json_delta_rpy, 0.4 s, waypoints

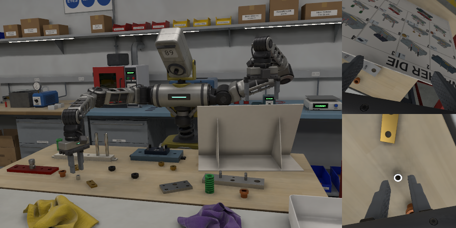R 597 -310 47, 0 0 -100, 94 -34 0, 29. L 335 395 294, 0 0 -100, -33 95 0, 110. Base. Camera 1572 344 467, -95 -25 -19, -25 97 -4

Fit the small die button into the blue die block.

{"right": {"position": {"x": -1.1, "y": 2.9, "z": -20.7}, "rotation": {"roll": -0.1, "pitch": -0.1, "yaw": 0.1}}, "left": {"position": {"x": 0.0, "y": 0.0, "z": -0.2}}}
